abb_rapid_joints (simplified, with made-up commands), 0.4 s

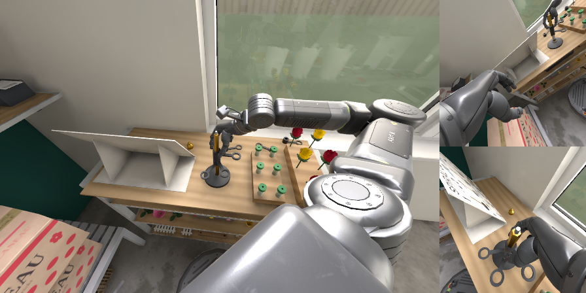R joints 64 85 -65 135 71 -59 74, 359 -249 185, -6 43 -90, 97 -17 -15, 38, tips 15 20 125, 24 73 126, 6 73 126, -10 40 64, -22 40 58. L joints 132 82 -90 118 119 -86 0, 312 300 402, 0 0 -100, -71 71 0, 46, tips 15 -16 124, 24 -77 126, 6 -77 125, -10 -40 66, -22 -39 60. Torso joints 377. Base. Head -35 47. Camera 56 -46 589, 56 -40 -73, -58 -82 0
T_ROB_R: MoveAbsJ [64.1,84.8,-64.6,135.4,70.6,-59.3,74.5], v10, fine, tool0;
T_ROB_R: g_MoveTo 37.7;
T_ROB_R: Set_thumb [14.9,20.2,124.5];
T_ROB_R: Set_index [24.1,72.7,125.7];
T_ROB_R: Set_middle [6.3,73.2,125.7];
T_ROB_R: Set_ring [-10.1,40.3,64.1];
T_ROB_R: Set_little [-21.8,39.8,57.5];
T_ROB_L: MoveAbsJ [132.4,81.8,-89.7,117.5,118.6,-86.3,-0.5], v10, fine, tool0;
T_ROB_L: g_MoveTo 46.4;
T_ROB_L: Set_thumb [15.1,-15.8,124.2];
T_ROB_L: Set_index [23.9,-77.3,125.5];
T_ROB_L: Set_middle [6.2,-77.1,125.1];
T_ROB_L: Set_ring [-9.9,-40.2,66.4];
T_ROB_L: Set_little [-21.6,-38.8,59.6];
Set_torso [376.6];
Set_base [0.0,0.0,0.0];
Set_head [-35.3,46.5];

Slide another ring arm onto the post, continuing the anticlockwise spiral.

T_ROB_R: MoveAbsJ [67.5,84.8,-61.2,135.1,76.5,-63.7,72.8], v80, fine, tool0;
T_ROB_R: g_MoveTo 37.9;
T_ROB_R: Set_thumb [14.7,20.2,124.5];
T_ROB_R: Set_index [24.0,72.7,125.7];
T_ROB_R: Set_middle [6.3,73.3,125.6];
T_ROB_R: Set_ring [-10.1,40.3,66.1];
T_ROB_R: Set_little [-21.4,39.5,58.5];
T_ROB_L: g_MoveTo 46.2;
T_ROB_L: Set_thumb [15.3,-16.4,125.0];
T_ROB_L: Set_middle [6.2,-77.9,125.9];
T_ROB_L: Set_ring [-10.0,-40.5,66.0];
T_ROB_L: Set_little [-21.4,-38.7,59.7];
